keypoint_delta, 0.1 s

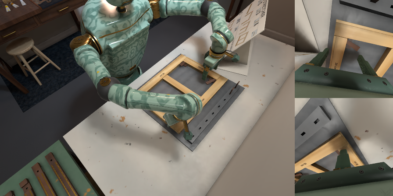R 70 639 317, -10 96 25, -91 1 -42, 0. L 279 641 586, 1 100 1, -71 1 -70, 90. Base. Camera 688, -6 82 57, 100 7 0

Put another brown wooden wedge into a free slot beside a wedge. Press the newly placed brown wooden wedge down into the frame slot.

R500500500504500502496500498 L501510496500500500499500502 B500500500
